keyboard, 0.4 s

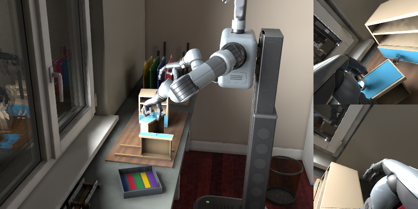R 65 690 2091, -24 96 12, -82 -27 50, 70, tips 17 3 123, 27 90 125, 6 90 124, -13 40 67. L -16 821 1866, 0 100 0, 83 0 -56, 51, tips 16 -14 123, 27 -81 125, 6 -82 124, -13 -41 58. Base. Camera 967, 0 37 93, 100 -1 0

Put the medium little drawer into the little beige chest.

L> r22 w1 k4 q15 l9 x15 ring 0 -1 -1
